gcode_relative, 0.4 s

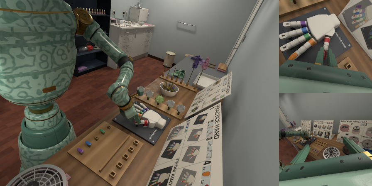R 369 -356 361, 69 70 -20, 72 -70 5, 110. L 529 239 61, 34 48 -81, 81 -58 0, 13. Base. Camera 802 -255 572, -44 73 -53, 78 60 18

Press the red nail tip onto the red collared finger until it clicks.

T2 G91 G1 X-0.3 Y-0.1 Z1.1 A0.0 B0.0 C0.0 S23.8
